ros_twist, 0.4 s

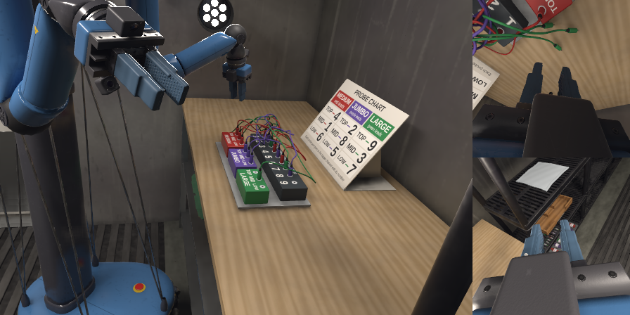R 523 -353 454, 89 -28 -37, -30 -95 0, 27. L 280 501 194, 4 24 -97, -98 17 0, 26. Base. Camera 752 -704 581, -32 84 -44, 91 40 10

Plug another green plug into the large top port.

right_twist: {linear: {x: 0.000, y: 0.000, z: 0.000}, angular: {x: 0.00, y: 0.00, z: 0.00}}
right_gripper: {position: 0.027}
left_twist: {linear: {x: 0.018, y: 0.048, z: -0.085}, angular: {x: 0.04, y: 0.05, z: 0.70}}
left_gripper: {position: 0.026}
cmd_vel: {linear: {x: 0.000, y: 0.000}, angular: {z: 0.000}}
